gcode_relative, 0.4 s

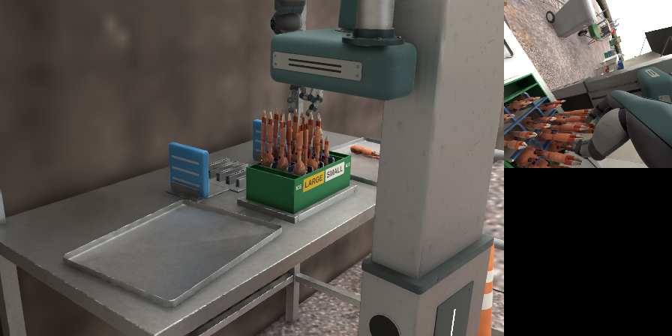R 338 -122 235, -3 42 -91, -100 -7 0, 22, tips 15 21 124, 15 73 125, 7 44 73. Base. Camera -535 859 522, 69 -65 -32, -68 -73 0

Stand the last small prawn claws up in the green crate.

G91 G1 X-0.2 Y0.0 Z24.8 A0.0 B0.0 C0.0 S22.7
